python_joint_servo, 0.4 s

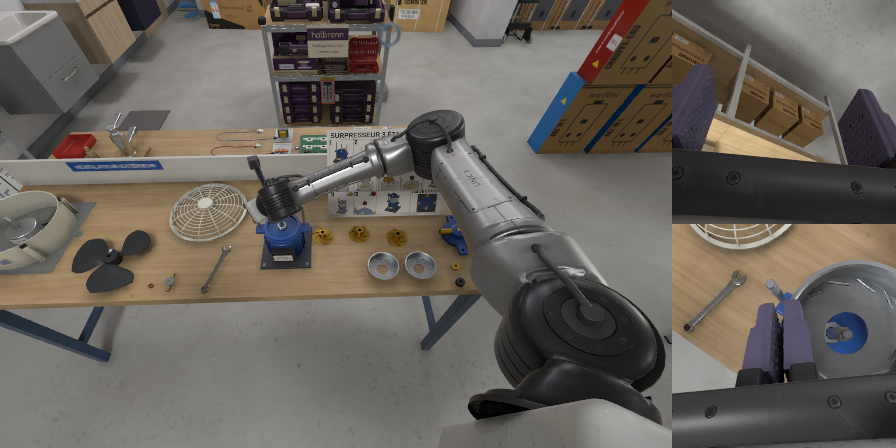R joints 76 62 -98 101 32 -57 -97, 603 -414 242, 67 -24 -71, -34 -94 0, 5. L joints 125 30 -110 76 -60 95 9, 580 193 589, 1 -2 -100, -56 -83 1, 94. Torso joints 465. Base. Head -62 52. Camera 195 -66 808, 29 -54 -79, -88 -47 0
right.servo_j([1.332, 1.083, -1.709, 1.761, 0.554, -0.990, -1.695])
right.gripper.move(0.005)
left.servo_j([2.183, 0.525, -1.911, 1.335, -1.054, 1.659, 0.160])
left.gripper.move(0.094)
torso.move(0.465)
base.move(0.000, 0.000, 0.000)
head.move(-1.086, 0.912)

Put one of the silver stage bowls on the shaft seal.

right.servo_j([1.220, 1.030, -1.719, 1.670, 0.438, -0.919, -1.606])
right.gripper.move(0.000)
